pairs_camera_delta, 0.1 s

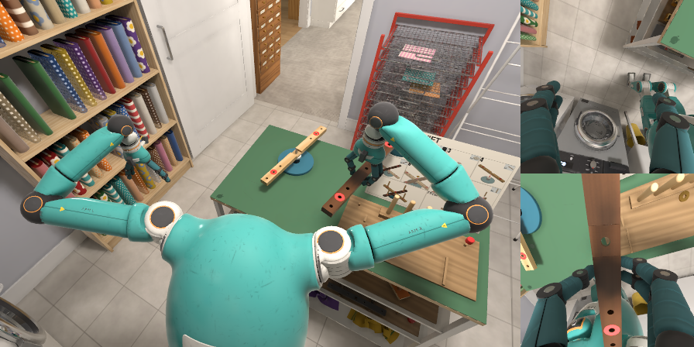R 317 7 871, 3 64 76, 72 52 -47, 29, tips 0 -23 144, 12 23 146, -12 24 146. L -413 11 1009, 5 66 75, 98 12 -17, 126, tips 0 75 145, 12 -74 147, -12 -74 147. Base. Camera 955, -5 -66 -75

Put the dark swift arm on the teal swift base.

R: position x=-28 y=-16 z=+19 rotation rx=+0.0 ry=-6.0 rz=-6.7 grip=-15 thumb thumb_x=+0 thumb_y=+30 thumb_z=-14 index index_x=+0 index_y=-24 index_z=-9 middle middle_x=+0 middle_y=-26 middle_z=-10 | L: position x=+0 y=+0 z=+0 rotation rx=+0.0 ry=+0.1 rz=-0.1
